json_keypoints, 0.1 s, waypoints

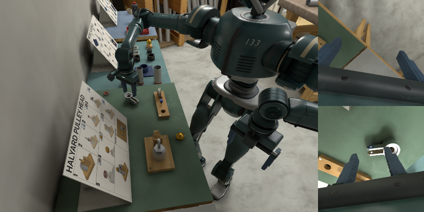R 388 -355 108, -1 -1 -100, 24 -97 0, 51. L 350 248 214, -1 -1 -100, 0 100 -1, 110. Base. Camera 773 333 746, -46 -55 -69, -75 66 -2
{"right": {"points": [388.9, -354.6, 228.5, 379.8, -320.6, 108.3, 396.7, -390.0, 108.6]}, "left": {"points": [350.8, 248.8, 334.2, 350.0, 313.1, 213.8, 349.9, 183.1, 214.6]}, "base": [0.0, 0.0, 0.000]}

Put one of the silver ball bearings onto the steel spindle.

{"right": {"points": [408.9, -399.9, 214.8, 398.5, -366.7, 94.5, 417.3, -435.6, 95.1]}, "left": {"points": [350.2, 247.9, 334.2, 350.3, 312.9, 214.2, 350.3, 182.9, 214.2]}, "base": [0.3, -0.3, 0.001]}
